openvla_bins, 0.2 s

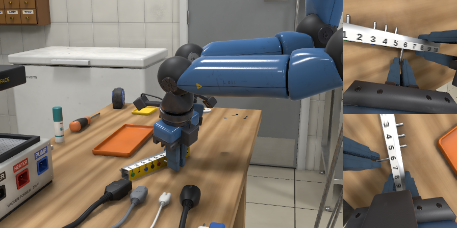R 8 90 1022, -16 98 7, -74 -17 65, 25. L 11 107 950, 0 81 59, 66 -44 61, 9. Camera 372, -1 -97 -26

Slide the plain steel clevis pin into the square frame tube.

128 128 128 128 128 128 0 123 127 133 127 129 130 0
